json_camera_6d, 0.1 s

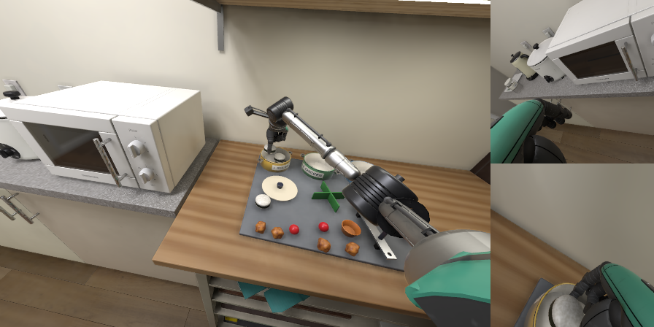R 106 -69 722, -7 81 59, 27 -55 79, 27, tips 15 17 124, 15 74 126, 6 44 68, -10 41 61, -21 40 55. L -445 30 166, -6 80 59, 52 53 -67, 96, tips 15 12 123, 21 -106 124, 4 -106 125, -13 -107 122, -28 -104 102. Base. Camera 460, 6 -80 -59
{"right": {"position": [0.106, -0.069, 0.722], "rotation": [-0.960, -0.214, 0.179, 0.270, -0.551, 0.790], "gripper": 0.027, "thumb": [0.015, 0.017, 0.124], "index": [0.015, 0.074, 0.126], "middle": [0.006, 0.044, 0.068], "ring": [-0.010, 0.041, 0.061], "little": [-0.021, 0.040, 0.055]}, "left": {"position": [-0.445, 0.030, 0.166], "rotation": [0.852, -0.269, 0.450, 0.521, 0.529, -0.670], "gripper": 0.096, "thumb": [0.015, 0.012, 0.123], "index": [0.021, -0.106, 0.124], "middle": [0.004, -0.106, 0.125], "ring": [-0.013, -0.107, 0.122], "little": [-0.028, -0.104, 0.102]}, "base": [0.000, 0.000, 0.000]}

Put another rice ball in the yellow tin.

{"right": {"position": [0.105, -0.074, 0.731], "rotation": [-0.946, -0.236, 0.220, 0.317, -0.548, 0.774], "gripper": 0.012, "thumb": [0.015, 0.022, 0.124], "index": [0.016, 0.070, 0.125], "middle": [0.006, 0.044, 0.068], "ring": [-0.010, 0.041, 0.060], "little": [-0.021, 0.040, 0.055]}, "left": {"position": [-0.444, 0.030, 0.165], "rotation": [0.853, -0.269, 0.448, 0.519, 0.530, -0.671], "gripper": 0.096, "thumb": [0.015, 0.012, 0.123], "index": [0.021, -0.106, 0.124], "middle": [0.004, -0.106, 0.125], "ring": [-0.013, -0.107, 0.122], "little": [-0.028, -0.104, 0.102]}, "base": [0.000, 0.000, 0.000]}
